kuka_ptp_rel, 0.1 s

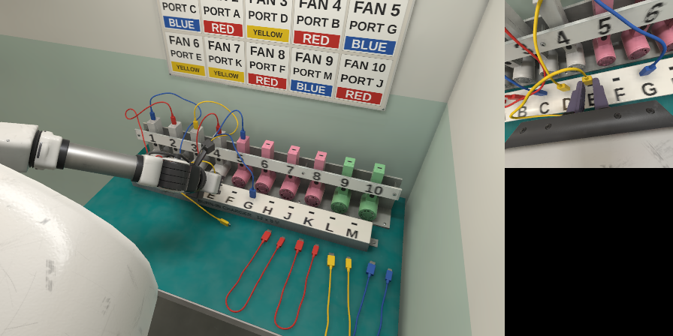R joints -73 104 114 127 146 46 93, 755 109 71, 71 3 -70, 4 -100 0, 16. Torso joints 643. Base. Camera 186 -261 691, 69 31 -65, 40 -92 -1

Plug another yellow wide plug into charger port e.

PTP_REL {A1 0.07, A2 -0.26, A3 0.18, A4 -0.17, A5 0.27, A6 0.00, A7 0.00}
GRIP(0.0)
